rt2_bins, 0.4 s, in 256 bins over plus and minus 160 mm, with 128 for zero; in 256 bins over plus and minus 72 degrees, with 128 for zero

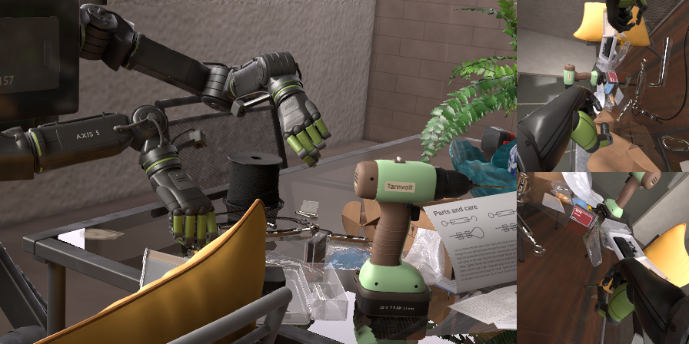R 551 -23 2, 5 0 -100, 99 -14 5, 4, tips 17 33 107, 18 61 108, 7 44 74, -9 40 66, -22 39 59. L 610 250 118, 56 24 -80, -47 88 -6, 13, tips 17 -27 106, 17 -67 107, 7 -43 74, -10 -40 66, -21 -40 59. Camera 1435 -1062 481, -57 78 -24, 80 60 7

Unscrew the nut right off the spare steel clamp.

0 128 127 128 128 128 128 255 128 132 128 128 124 128 128 128 128 128 128 128 128 128 128 128 128 128 128 128 128 219 128 128 128 128 128 128 128 128 128 128 128 128 128 128 128
